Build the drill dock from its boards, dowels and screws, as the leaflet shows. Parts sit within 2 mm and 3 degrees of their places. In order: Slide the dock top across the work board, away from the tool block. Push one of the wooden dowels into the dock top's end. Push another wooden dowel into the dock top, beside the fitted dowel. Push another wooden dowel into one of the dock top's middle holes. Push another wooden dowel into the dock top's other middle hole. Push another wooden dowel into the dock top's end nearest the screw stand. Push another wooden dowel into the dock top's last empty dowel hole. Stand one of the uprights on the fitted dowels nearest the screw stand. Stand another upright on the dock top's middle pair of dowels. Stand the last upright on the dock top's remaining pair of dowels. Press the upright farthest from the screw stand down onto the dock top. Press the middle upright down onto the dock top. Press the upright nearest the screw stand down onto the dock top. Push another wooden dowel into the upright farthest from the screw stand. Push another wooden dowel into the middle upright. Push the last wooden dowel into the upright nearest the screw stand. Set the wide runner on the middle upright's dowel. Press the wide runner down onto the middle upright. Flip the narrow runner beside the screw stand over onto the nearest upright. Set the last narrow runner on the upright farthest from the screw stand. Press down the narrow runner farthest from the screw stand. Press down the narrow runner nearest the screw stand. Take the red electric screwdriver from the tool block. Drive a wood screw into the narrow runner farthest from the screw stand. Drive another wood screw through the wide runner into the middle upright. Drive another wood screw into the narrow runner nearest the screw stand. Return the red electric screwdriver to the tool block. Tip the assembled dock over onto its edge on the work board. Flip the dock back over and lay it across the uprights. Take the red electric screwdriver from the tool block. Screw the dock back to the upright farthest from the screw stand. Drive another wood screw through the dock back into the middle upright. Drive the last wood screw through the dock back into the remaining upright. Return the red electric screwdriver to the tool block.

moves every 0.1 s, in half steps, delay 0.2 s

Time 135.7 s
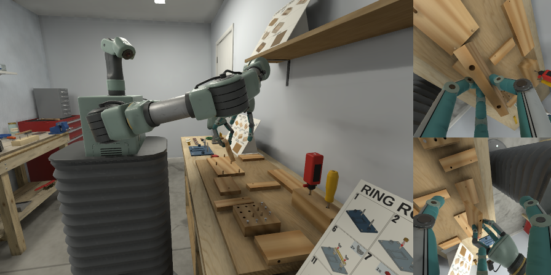C513 R526536450473595518421468553142t500418646i570541646m429541646e512500379 L523562481534593487594467511009t500522646i507494644m496495645e484518556

R489480483485500479500 L522522534484404525500
L522522532488408523500m519520482
L520520530490412521500
L518520527492412522500
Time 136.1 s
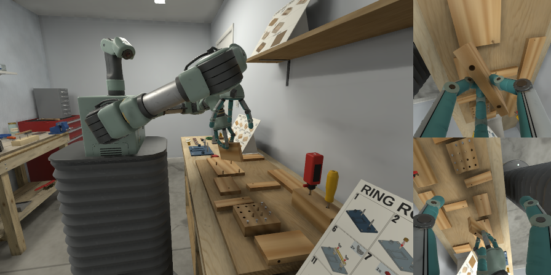C513 R524530443499600501417499556142t500418646i570541646m429541646e507488377 L526566487523597492576487563009t500522646i507494644m496495645e485522555

L516520527494410522500
L518522529496406522500
R496498500 L520526534498400522500
L518536529499410520500
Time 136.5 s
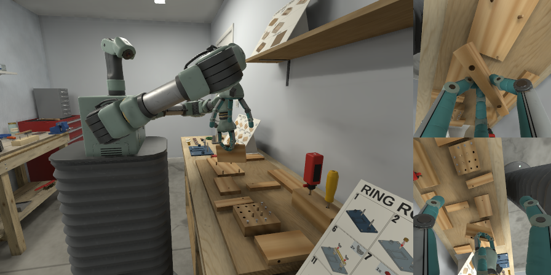C513 R524530443500600500417500556142t500418646i570541646m429541646e507487377 L530570492513599497537498593009t500522646i507494644m496495645e486526553

L514544523499432516500
L509540515499458508500
hold
L500510504500492500500t501476487m518521482
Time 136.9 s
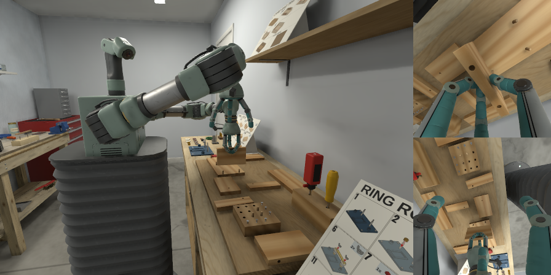C513 R524530443500600500417500556142t500418646i570541646m429541646e507488377 L533576497502600500488501599009t500523646i507494644m496495645e487530550

hold
L496498500
hold
hold
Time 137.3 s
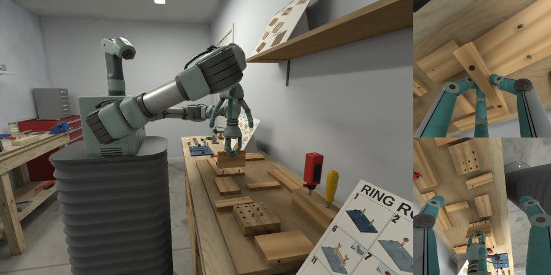C513 R524530443500600500417500556142t500418646i570541646m429541646e507488377 L533580498501600500479500598009t500523646i506495643m496495645e487532550

hold
hold
R496498502
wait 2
R498478506508502503500t500509500i492495500m508495500 L492478501490504495500
R497456510518504503500t500513500i489493500m511493500 L484454505479508488500
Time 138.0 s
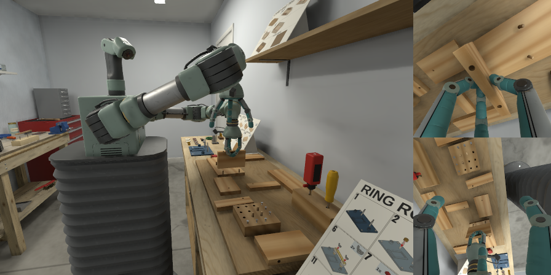C513 R524530443500600500417500556142t500418646i570541646m429541646e507488377 L533579498501600500479500598009t500523646i506495643m496495645e487532550

R497426518533506508500t500512500i490494500m510494500 L473420510459516479500
R494408524547508511500t500508500i490494500m510494500 L463394515446520470500e438534582
R492406529559508516500t500505500i489494500m510494500 L457376519436524465500t501475487m517521483
R494416532567510519500t500505500i490494500m510494500 L455370519431526463500
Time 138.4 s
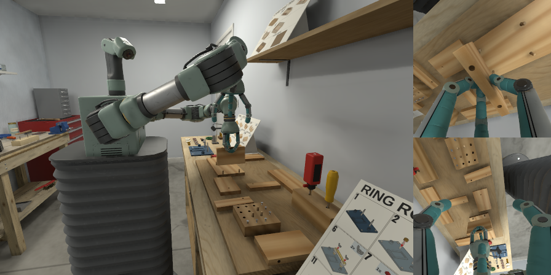C513 R524523445498599511418492557121t500432647i559534647m441534647e506487376 L531572498507599486485515598009t500523646i506495643m496495645e484533555

R494434532575510521500t500505500i490494500m510494500 L457368519431528463500
R496450532582510526500t500507500i490494500m510494500e523620460 L457368517429528463500
R496470534592512531500t500508500i490494500m510494500e523660460 L459368517431528463500
R495486536600512533500t500509500i490494500m510494500e517696463 L457370515429528463500
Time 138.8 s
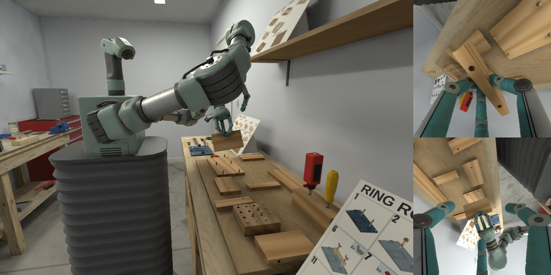C513 R523510452490588546423463553097t500439647i546527647m453527647e507494370 L525552500520584449505551586009t500523646i506495643m496495646e473541569

R493504540606512538500t500509500i490494500m510494500 L459370515429526463500
R491518541606510538500t500509500i490494500m511494500 L459374513431526463500
R491534539600510535500t500511500i489494500m511494500 L465392511440522468500
R491548537588508532500t500512500i495498500m506497500 L471416510454518475500
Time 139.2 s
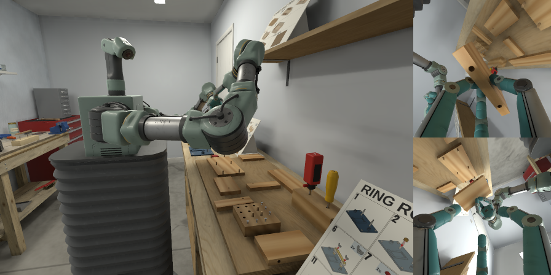C513 R522507459482549585435429527071t500450647i534520647m465520647e510521364 L519530502524553418529576558009t500523646i506495643m496495646e464550573

R491568535576506528500t500512500i495498500m505497500 L481448507471512484500
R491584537566502525500t500512500i497498500m503498500 L490472503484506493500
R488586549557502520500t500502499i495497499m505497499 L494490500
R486572559545500517500t500507498i488493496m512493496
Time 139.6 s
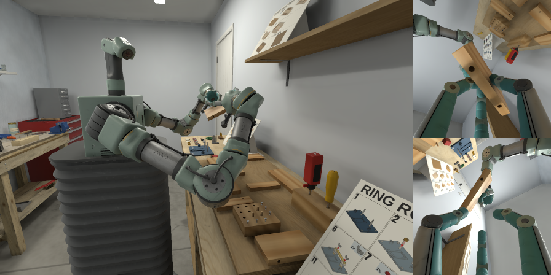C513 R522514466481501598449414491048t500465647i526516647m474515647e504557366 L515517503521528406544583534009t500523646i506495643m496495646e463557571

R485542563529500510500t500503499i498499499m502499499
R486514557516500505500t500509498i493496497m507496497
R489498539t500501501i506503502m494504502
Lt501475486m517521484
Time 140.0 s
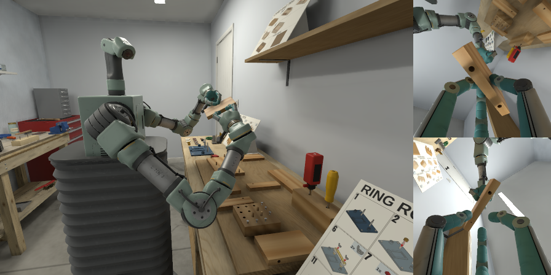C513 R520524475483475595457415470033t500471645i519511645m481511645e493581377 L514516503520526406544584533009t500523646i506495643m496495646e463557571

hold
hold
Rm499500500
hold
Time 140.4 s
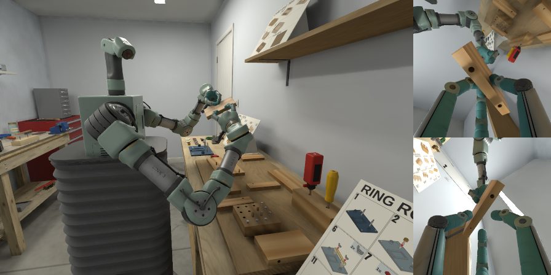C513 R520524479483474595457415469039t500472646i524514646m476514646e493583381 L514516503520526406544584533009t500523646i506495643m495495646e463557571

hold
hold
L498496496
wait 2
R495492514502500504500
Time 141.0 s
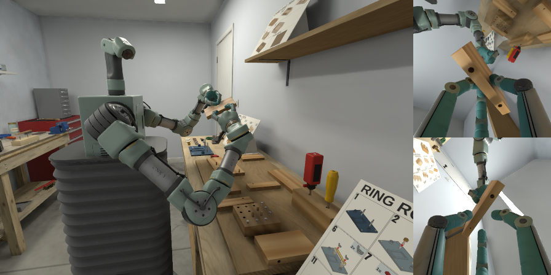C513 R520524479483474595457415469040t500472646i524514646m476514646e493583381 L514516503520526406544584533009t500523646i505495643m495496646e463557571

R494486532504502506500e504504534
R491484543503502508500e507502545
R491482545e509498543
R489484541e511494537
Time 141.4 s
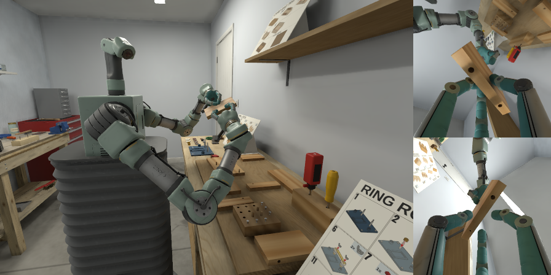C513 R519523481484473595459415468040t500472646i524514646m476514646e493583383 L515516503520526406544584533009t500523646i505495643m495496646e463557571

R491486537500500500500
R492490525
hold
hold
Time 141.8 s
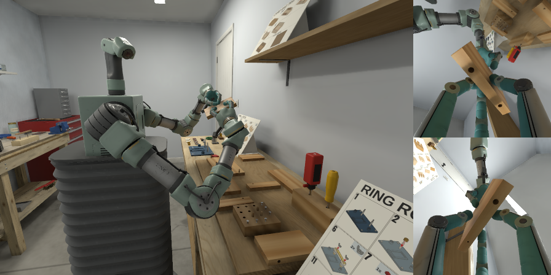C513 R518521489484472595460414468040t500472646i524514646m476514646e495582389 L515516503520526406544584533009t500523646i505495643m495496646e463557571

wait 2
Rt500505500i496498500m504498500
hold
Rt500505500i496498500m504498500
Rt500505500i496498500m504498500
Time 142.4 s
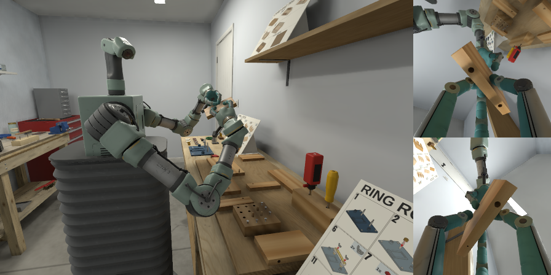C513 R518520490484472595460414468038t500473646i524513646m476513646e496582391 L515516503520526406544584533009t500523646i505495643m495496646e463557571

Rt500504500i496498500m504498500
Rt500505500i496497500m504498500
Rt500499500i496497500m500499500
Ri495497500m499500500
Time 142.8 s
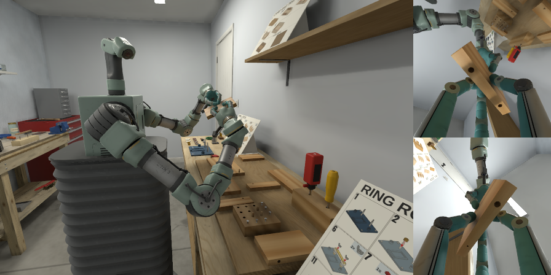C513 R518520490484472595460414468027t500479647i519511647m481511647e496582391 L515516503520526406544584533009t500523646i505495643m495496646e463557571

Ri495496500
Ri495496500
Ri494495499
Ri494495499
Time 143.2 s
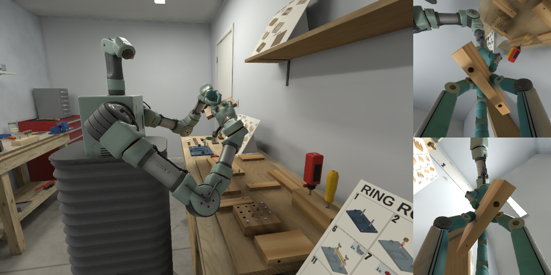C513 R518520490484472595460414468025t500478647i515510648m481511647e496582390 L515516503521526406544584533009t500523646i505495643m495496646e463557571

Ri493495499
Ri493494499
Ri493494498
Rt500510496i488490491m511494495
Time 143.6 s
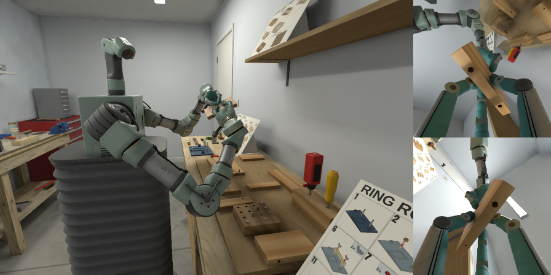C513 R518520490484472595460414468023t500477647i511508648m481511647e496582390 L515516503521526406544584533009t500523646i505495643m495496646e463557571

Rt500519492i479485483m521487488
Rt500525487i473481475m527484481
Ri479481479m519488486 L496496498t501474486m518519483
Rt500525487i479481480m520487486
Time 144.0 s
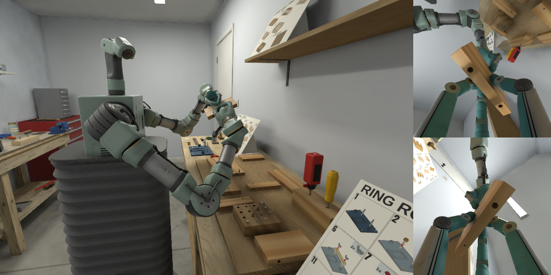C513 R518520490484472595460414468012t500478647i502507645m489507643e496582391 L515516503521526406544584533009t500523646i505494643m494496646e463557571

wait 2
Lt501486494i490507493m511510493
Lt500500499i499500500m501500500
Ri480480480 Lt500501500i501499500m499499500
Lt500502500i502499500m498499499
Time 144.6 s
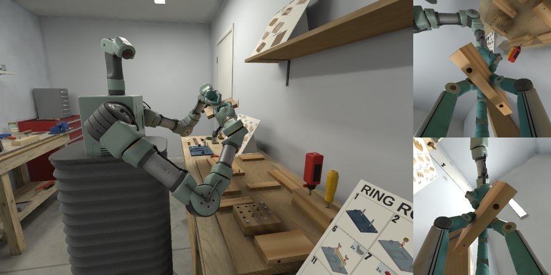C513 R518520490484472595460414468011t500479646i501507645m491507643e496582391 L514516503521526406544584533010t500523646i504494643m494495647e463557571

Lt500502500i503499500m497499499
Lt500507500i512495501m491495499
Lt500511500i516493502m484491500
Ri481480481 Lt500507500i514494502
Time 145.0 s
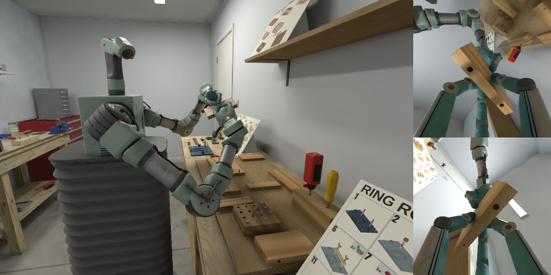C513 R518521490484472595460414468011t500479646i501507645m491507643e496582391 L514516503520526406544584533017t500527646i507492643m491494647e463557571

Lt500501500i509497502
Lt500496500i505499501
Lt500494500
hold
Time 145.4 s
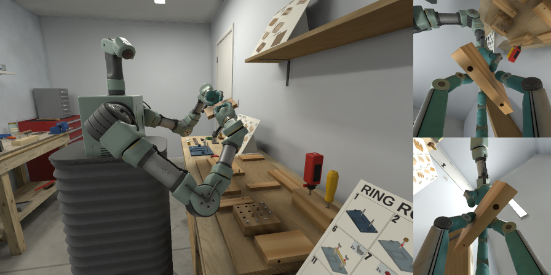C513 R518521490484472595460414468010t500479646i501507645m491507643e496582390 L514516503520526406544584533043t500535646i522486646m476486647e463557571

hold
hold
Ri482479481 L493494510
L490488533
L482482555502500500500e480482525
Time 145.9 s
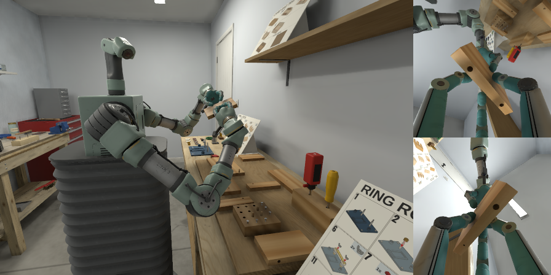C513 R518521490484472595460414468010t500479646i501507645m491507643e496582390 L514516503520526406544584533042t500530646i524486646m475485647e463557571

L477478570504500500500
L469486570514504499500
L459500561530508500500
R498504498492500499500 L444518548552514500500
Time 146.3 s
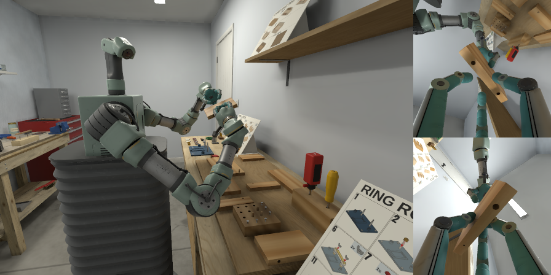C513 R518520490484472595460414468010t500479646i501507645m491507643e496582390 L512514512520527406544583534042t500529646i524486646m475485647e461555574

R502516500480502501500t500525486i482479482 L431532537570518501500
R508534505458506501500 L423542533584522502500
R513556511434510501500 L418548530590524503500
R517572515416514502500 L416550530592524503500
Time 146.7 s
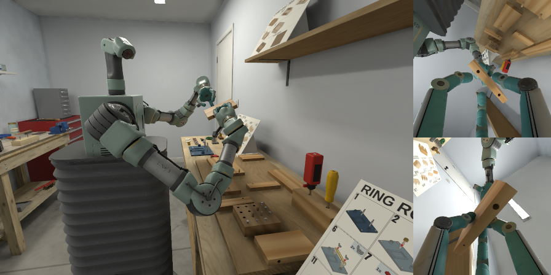C513 R519522490485478596460412474010t500479646i502507645m491507643e496581389 L504518520514552416548571552042t500529646i524486646m475485647e454543583

R521584518406516501500 L416552530592524503500
R525588518402516501500 L416552530592524503500
R527588518400516501500i483478482 L418554530592524503500
R527586520400516501500 L424548527582522502500
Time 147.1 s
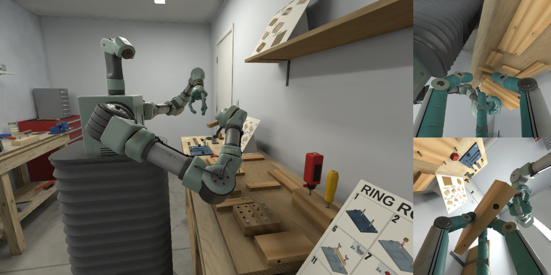C513 R521536494491522597461409517010t500479646i502507645m491507643e506563381 L491528526505587451556539573042t500529646i524486646m475485647e449525588

R524586522400518501500 L438540520568518503500e492426495
R524586524400518501500 L457526513546512501500e494444494
R522588524400516501500 L475512506526506502500
R524590526400516501500
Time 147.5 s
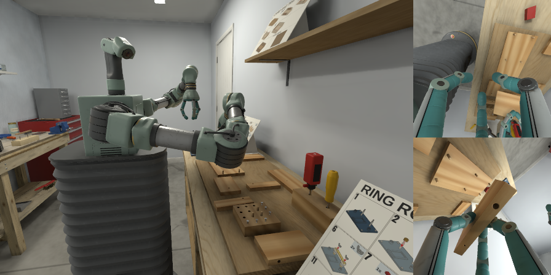C513 R526552497497569572466432565010t500479646i502507645m491507643e515539388 L479536532501600493565505576042t500529646i524486646m475485647e446512589

R522590526402516501500
R520588522414514500500 L496498498
R513584515434510499500
R508568507458506499500
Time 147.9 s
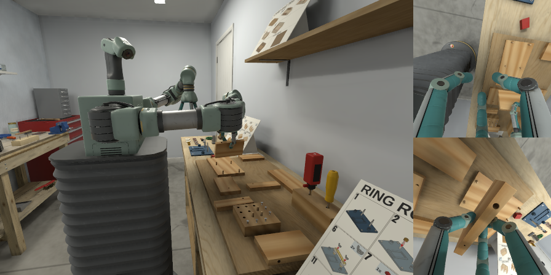C513 R531568500500597525474476594010t500479646i502507645m491507643e516520413 L477537533500600500566500575042t500529646i524486646m475485647e446507588

R502542500
Rt499526486i484478483
hold
hold
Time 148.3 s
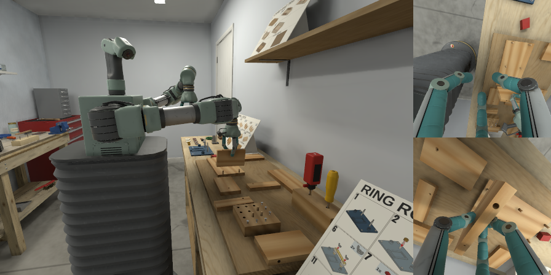C513 R532579501500600501478499598010t500479646i502507645m491507643e511517432 L477537534500600500566500575042t500529646i524486646m475485647e446507588

hold
R498496498500468500500
R498496496500434500500
R498494494500404500500
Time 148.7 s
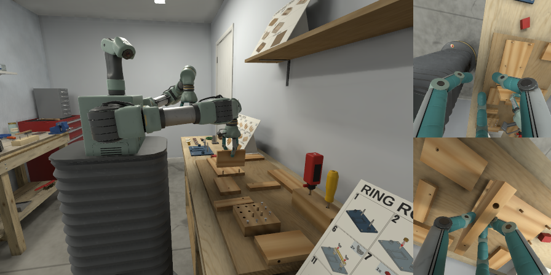C513 R532579501500600500478500597010t500479646i502507645m491507643e511517433 L477537533500600500566500575042t500529646i524486646m475485647e446507588

R499492492502390500500
R499492492502388500500
R499492492502390500500
R498492494502394500500t499526485i484477483
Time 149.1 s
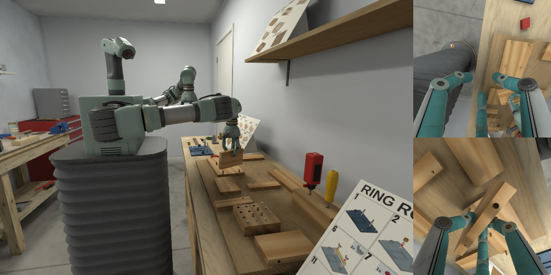C513 R532579500499600500433499575010t500479646i502507645m491507643e511515433 L477537533500600500566500575042t500529646i524486646m475485647e446507588

R499492492502398500500
R498492494502402500500
R497492492502406500500
R496492494502410498500
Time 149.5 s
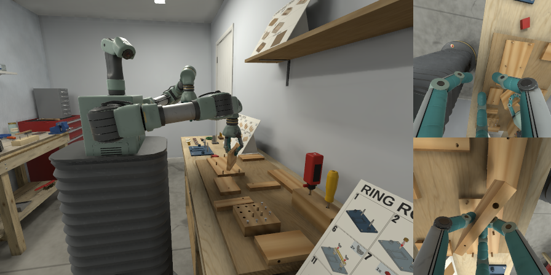C513 R533578500499600501403499525010t500479646i502507645m492507643e511513432 L477537533500600500566500575042t500529646i524486646m475485647e446507588

R496492494502410498500
R498492494502408498500
R499494492502404500500
R499494492502402500500
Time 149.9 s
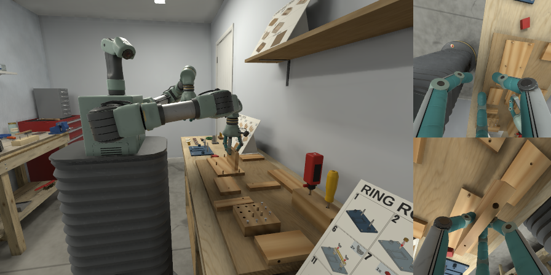C513 R532578499499600501403499475010t500479646i502507645m492507643e511511431 L477537533500600500566500575042t500529646i524486646m475485647e446507588

R499492492502400500500
R499492492504400498500t499526485i485476483
R499492492504398498500
R499494492504392498500
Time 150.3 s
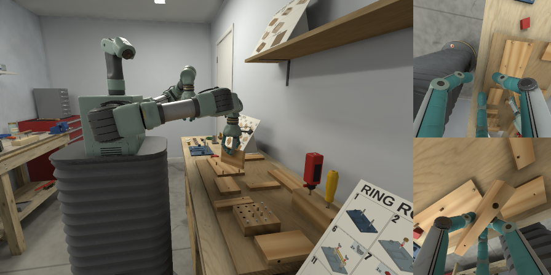C513 R533577498498600501430499428010t500479646i502507645m492507643e511510431 L477537533500600500566500575042t500529646i524486646m475485647e446507588

R499494492504388498500
R498500494504392498500
R498506494502404498500
R498518494502428500500
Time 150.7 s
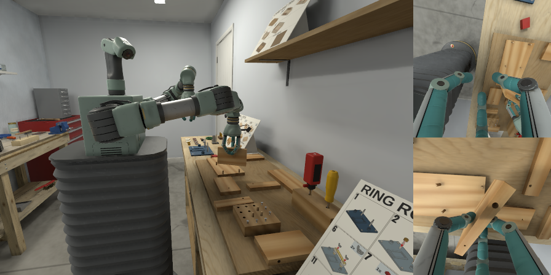C513 R533577498498600502482502402010t500479646i502507645m492507643e511508430 L477537533500600500566500575042t500529646i524486646m475485647e446507588

R498524494500452500500e502526504
R498520496502474500500
hold
hold
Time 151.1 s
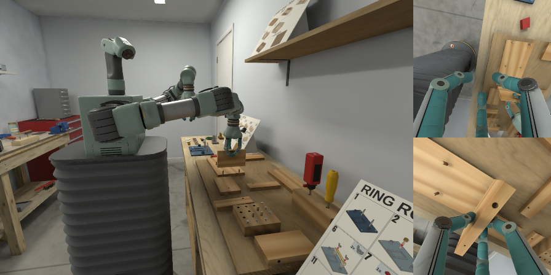C513 R533580497497600502522502402010t500479646i502507645m492507643e511509430 L477537533500600500566500575042t500529646i524486646m475485647e446507588

hold
R496498498t499526485i486476484
hold
R498502498
R498508498498500498500
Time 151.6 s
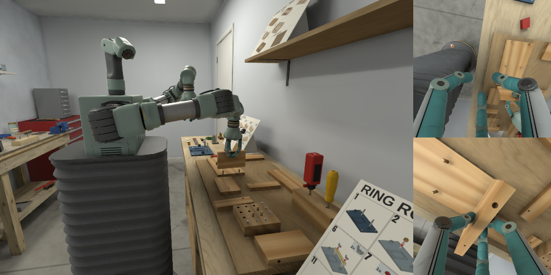C513 R533581497497600503525503403010t500479646i502507645m492507643e512511429 L477537533500600500566500575042t500529646i524486646m475485647e446507588

R498514498
R498516498
R498516498
R498518496
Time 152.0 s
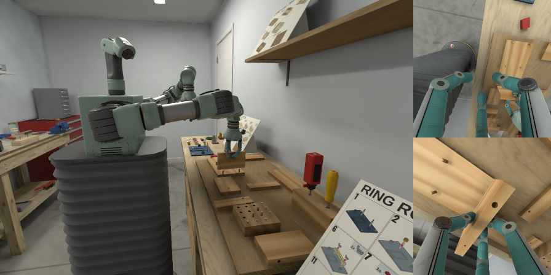C513 R533582497498600502525502403010t500479646i503506645m492507643e512512430 L477537533500600500566500575042t500529646i524486646m475485647e446507588

R498522496
R498526496
R498528498
R498526498
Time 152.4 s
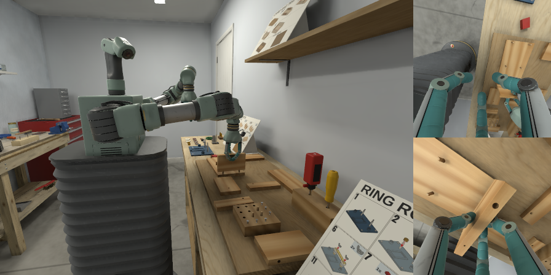C513 R533585497498600502525502403010t500479646i502507645m492507643e512513430 L477537533500600500566500575042t500529646i524486646m475485647e446507588

Rt500524488i477481478
hold
hold
Ri478481479
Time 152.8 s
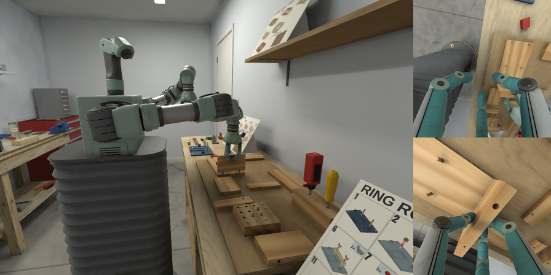C513 R533586497498600502524503403010t500479646i502507645m492507643e512515430 L477537533500600500566500575042t500529646i524486646m475485647e446507588

hold
hold
hold
hold
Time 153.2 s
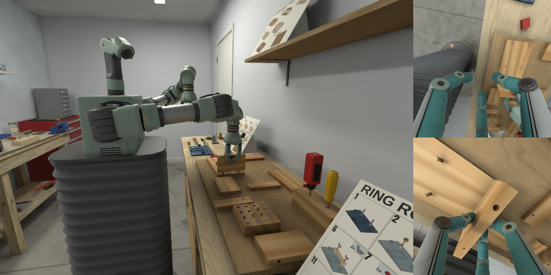C513 R533587497498600502525503403010t500479646i501507645m492507643e512515430 L477537533500600500566500575042t500529646i524486646m475485647e446507588

Rt500520490i480484482m516489488
Rt500509497i491493494m507495496
Rt500499500i501500500m500500501
Rt500498500i502501500m499501500
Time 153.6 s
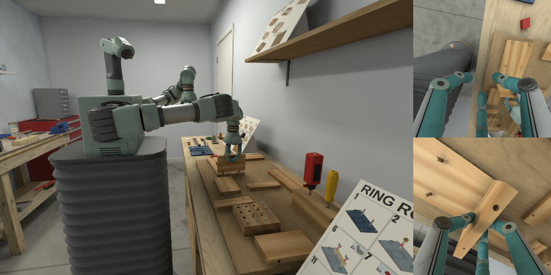C513 R533587498498600502525503403010t500479646i501507645m492507643e512515430 L477537533500600500566500575042t500529646i524486646m475485647e446507588

Rt500497500i502501500m498501500
Rt500497499i502501499m497501499
Rt500490500i516506500m490505501
Rt500492500i522507500m489505502
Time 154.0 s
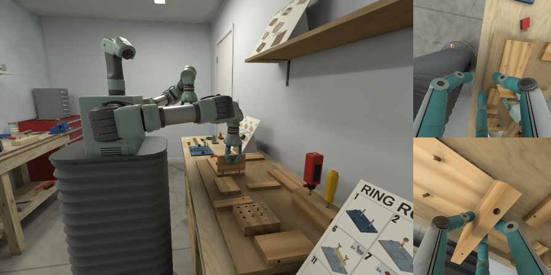C513 R533589497498600502525502403016t500476646i504509646m490509644e512516430 L478537533500600500566500575042t500529646i524486646m475485647e446507588

Rt500497501i517505501m490504503
Rt500503500i509502501m493502502
R498496498t500503500
R498474498
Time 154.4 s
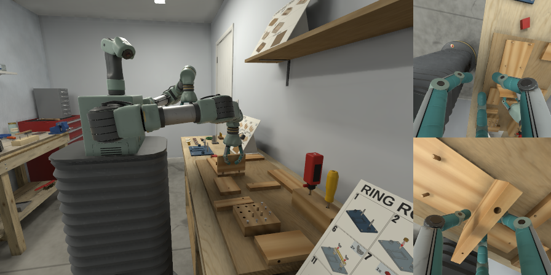C513 R533589497498600502525502403040t500468646i522515645m479513645e512516430 L477537533500600500566500575042t500529646i524486646m475485647e446507588

R498444496
R498414496
R498398496
R496398496
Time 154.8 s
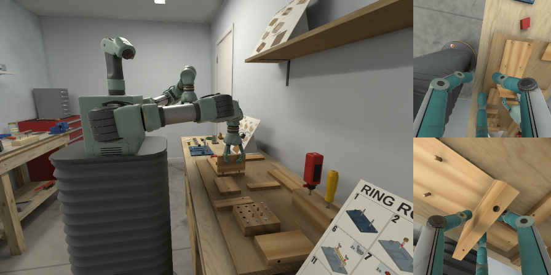C513 R533586497498600502525502403042t500471646i525515646m476514646e512514430 L477537533500600500566500575042t500529646i524486646m475485647e446507588

R496410498
R496438498
R496464498
hold
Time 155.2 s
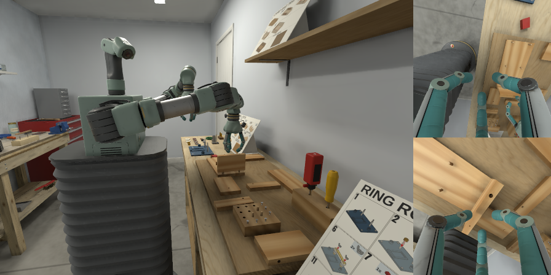C513 R533571497498600502525502403042t500471646i525515646m476514646e510504430 L477537533500600500566500575042t500529646i524486646m475485647e446507588

hold
hold
hold
hold
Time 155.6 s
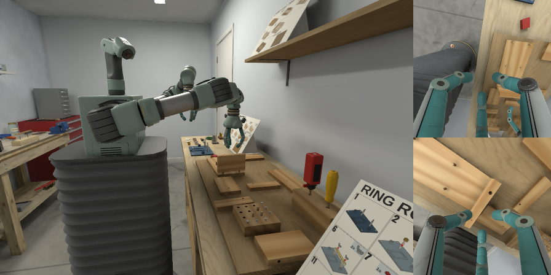C513 R533566497498600502525502403042t500471646i525515646m476514646e510501430 L477537533500600500566500575042t500529646i524486646m475485647e446507588

R498498496
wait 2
B500502498
B500511491
B501524480
B502537470
B502546463
